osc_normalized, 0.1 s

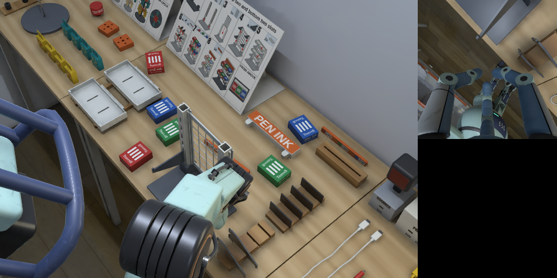R 363 284 992, -18 25 -95, 18 -94 -28, 20, tips 0 -18 147, 16 9 146, -16 9 146. Base. Camera 36 -184 2062, 39 48 -79, 77 -64 -1

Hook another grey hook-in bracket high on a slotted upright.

[0.079, -0.139, -0.040, 0.104, 0.068, -0.169, 0.72, 0.000, 0.000, 0.000, 0.000, 0.000, 0.000, 0.000, 0.000, 0.000, 0.000, 0.000, 0.000]
